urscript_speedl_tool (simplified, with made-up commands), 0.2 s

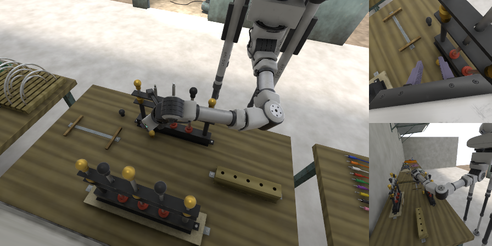R -119 584 466, -47 79 39, 63 -1 77, 40. Base. Camera 1556, 4 78 62, 100 -5 0

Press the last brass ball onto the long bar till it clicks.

speedl(in_tool([-0.054, 0.020, 0.055, -0.42, 0.18, 0.55]), a=5)
rq_move(162)
set_base([0.000, 0.000, 0.00])
